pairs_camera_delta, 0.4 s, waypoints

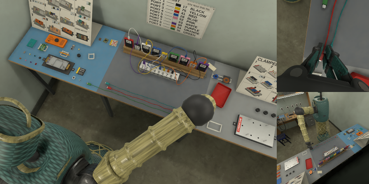R 370 165 1443, 1 34 94, 39 -87 31, 12. Base. Camera 2242, 0 -38 -93

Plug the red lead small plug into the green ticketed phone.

position x=+54 y=-9 z=-62 rotation rx=+12.0 ry=+6.7 rz=+10.6 grip=-5 | base forward=+0 left=+0 turn_left=+0.0
